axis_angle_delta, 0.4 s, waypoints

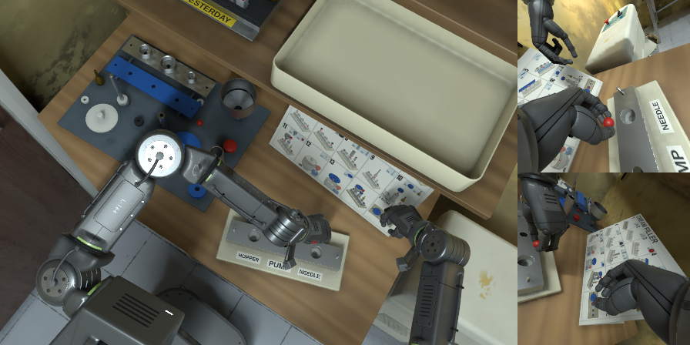R 600 -261 172, 0 0 -100, 51 86 0, 8, tips 12 29 104, 20 50 105, 5 50 105, -8 34 56, -18 32 50. L 484 -135 100, 0 2 -100, -74 68 1, 12, tips 13 -27 104, 20 -52 105, 5 -51 105, -9 -36 47, -18 -35 43. Base. Camera 182 -125 1251, 29 17 -94, 60 -79 5

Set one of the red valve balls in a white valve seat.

right position: 0.0 0.0 0.0; gripper: 0.8; thumb: 0.0 0.0 0.0; index: 0.0 0.0 0.0; middle: 0.1 -0.1 0.0; ring: 0.0 0.1 0.0; little: 0.0 0.0 0.1
left position: -1.1 -2.8 -3.0; rotation: -0.98 0.14 0.15 1.5; gripper: 0.0; thumb: 0.1 -1.2 -0.4; index: -0.1 0.8 -0.3; middle: 0.0 0.3 -0.2; ring: 0.0 0.1 0.0; little: 0.0 0.0 0.0
base: 0.0 0.0 0.0
